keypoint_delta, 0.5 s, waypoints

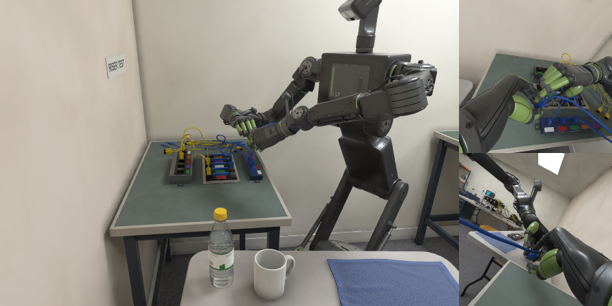R 93 369 1107, 35 71 -62, 16 -69 -70, 16, tips 15 25 124, 15 69 126, 6 43 75, -10 40 66, -21 39 60. L 100 372 1089, -17 67 73, 96 -6 28, 12, tips 15 -31 124, 24 -59 125, 6 -58 125, -10 -43 56, -22 -42 50. Base. Camera 553, 0 35 94, 100 1 0

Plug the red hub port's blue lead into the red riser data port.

R500500500501490490497510510t500509500i501487500m500500500r500500500l500500500 L500500500488501496512499503t501487496i499506498m500507497r500500500l501500501 B500500500
